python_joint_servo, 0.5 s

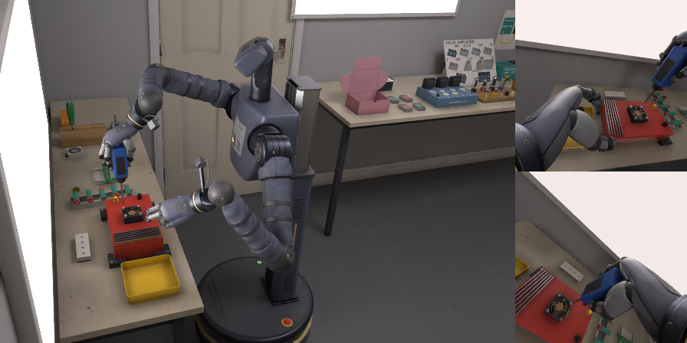R joints 110 -2 -88 79 71 -85 74, 548 137 268, 5 -2 -100, 99 15 4, 36, tips 16 17 124, 21 67 126, 4 67 126, -12 55 120, -28 60 109. L joints 5 41 35 129 76 -91 48, 433 322 198, 18 -70 -69, -97 -25 1, 74, tips 15 -2 124, 24 -91 126, 6 -91 125, -10 -40 67, -22 -39 60. Torso joints 613. Camera 581 1498 1041, -29 -81 -51, -95 30 7
right.servo_j([1.920, -0.039, -1.536, 1.385, 1.241, -1.481, 1.284])
right.gripper.move(0.036)
right.move_thumb(0.016, 0.017, 0.124)
right.move_index(0.021, 0.067, 0.126)
right.move_middle(0.004, 0.067, 0.126)
right.move_ring(-0.012, 0.055, 0.120)
right.move_little(-0.028, 0.060, 0.109)
left.servo_j([0.088, 0.720, 0.610, 2.254, 1.324, -1.584, 0.845])
left.gripper.move(0.074)
left.move_thumb(0.015, -0.002, 0.124)
left.move_index(0.024, -0.091, 0.126)
left.move_middle(0.006, -0.091, 0.125)
left.move_ring(-0.010, -0.040, 0.067)
left.move_little(-0.022, -0.039, 0.060)
torso.move(0.613)

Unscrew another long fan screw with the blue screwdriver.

right.servo_j([1.907, -0.028, -1.543, 1.407, 1.231, -1.476, 1.295])
right.gripper.move(0.020)
right.move_thumb(0.018, 0.058, 0.110)
right.move_index(0.020, 0.041, 0.116)
right.move_middle(0.004, 0.053, 0.120)
right.move_ring(-0.012, 0.053, 0.119)
left.servo_j([0.086, 0.719, 0.611, 2.255, 1.323, -1.584, 0.844])
left.move_little(-0.021, -0.039, 0.060)
